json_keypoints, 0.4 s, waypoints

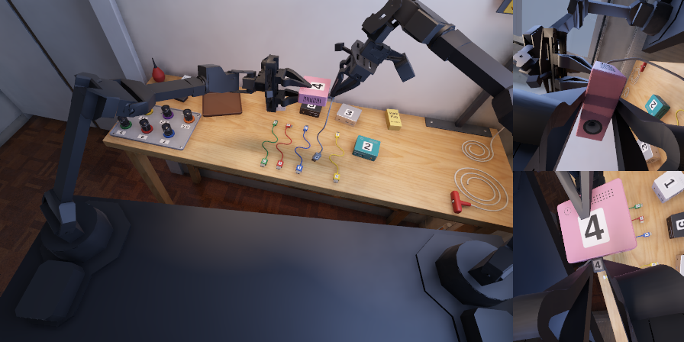R 404 -131 276, -11 38 -92, 97 -17 -18, 13. L 420 -63 262, -18 -98 7, -4 -6 -100, 29. Camera -136 7 695, 56 6 -82, 10 -99 0
{"right": {"points": [416.9, -175.9, 386.8, 387.7, -128.1, 279.4, 420.0, -133.8, 273.3]}, "left": {"points": [441.6, 54.8, 254.1, 419.2, -64.5, 238.2, 421.2, -61.5, 286.6]}}

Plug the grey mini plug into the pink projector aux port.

{"right": {"points": [415.7, -175.4, 386.6, 391.1, -129.5, 277.9, 413.7, -133.5, 273.6]}, "left": {"points": [440.7, 54.0, 253.9, 418.2, -64.9, 242.7, 419.7, -62.6, 281.1]}}
